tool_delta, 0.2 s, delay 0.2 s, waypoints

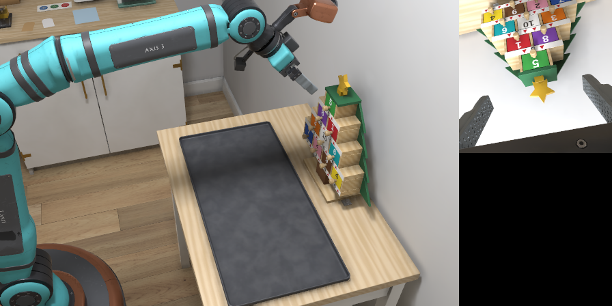R 167 658 983, 64 75 18, -27 0 96, 110. Camera 1050, -1 68 73, 100 1 0

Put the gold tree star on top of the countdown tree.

R538500461501500501500
